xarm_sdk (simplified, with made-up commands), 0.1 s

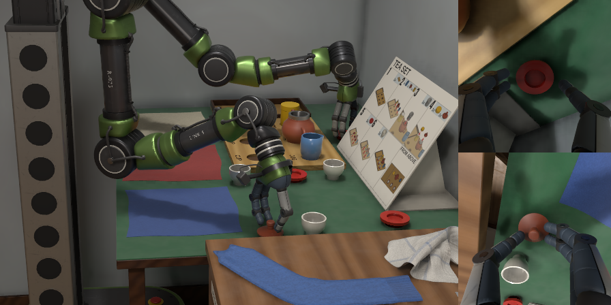R 405 -414 36, 0 -1 -100, -47 88 0, 31, tips 0 -24 145, 12 23 147, -12 23 147. L 714 180 34, 0 0 -100, 58 82 0, 79, tips 0 48 145, 12 -47 147, -12 -47 146. Base. Camera 159 -1870 763, 10 93 -36, 100 -10 2
right.set_servo_cartesian([404.9, -414.3, 35.7, -179.7, -0.1, -152.0])
right.set_gripper_position(206)
right.move_thumb(0.0, -24.3, 145.1)
right.move_index(11.5, 23.3, 146.5)
right.move_middle(-11.5, 23.4, 146.8)
left.set_servo_cartesian([714.4, 180.0, 33.9, -179.9, 0.2, 144.6])
left.set_gripper_position(530)
left.move_thumb(0.0, 48.3, 145.2)
left.move_index(11.5, -47.5, 146.6)
left.move_middle(-11.5, -47.5, 146.4)
base.move(0.0, 0.0, 0.0)

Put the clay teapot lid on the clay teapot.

right.set_servo_cartesian([404.9, -414.6, 35.5, -179.7, -0.1, -152.0])
right.set_gripper_position(204)
right.move_thumb(0.0, -25.4, 145.2)
right.move_index(11.5, 23.5, 146.5)
right.move_middle(-11.5, 23.2, 146.1)
left.set_servo_cartesian([714.7, 180.1, 21.3, -180.0, 0.3, 144.6])
left.set_gripper_position(522)
left.move_thumb(0.0, 47.9, 145.2)
left.move_index(11.5, -46.5, 146.6)
left.move_middle(-11.5, -46.5, 146.4)
base.move(0.2, 0.1, 0.0)
